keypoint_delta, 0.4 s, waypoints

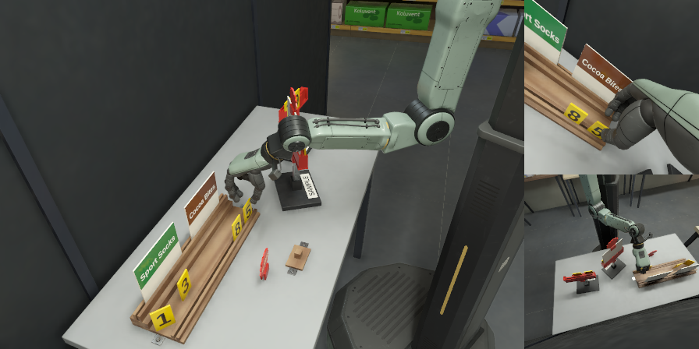R -89 741 850, -6 100 3, -93 -7 37, 26, tips 19 33 148, 31 79 150, 8 79 150, -14 48 79. Base. Camera 843, -4 62 79, 100 6 0

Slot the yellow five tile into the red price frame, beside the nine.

R500522500492499504508500498t500504500i500495500m500495500r500500500 B500500500
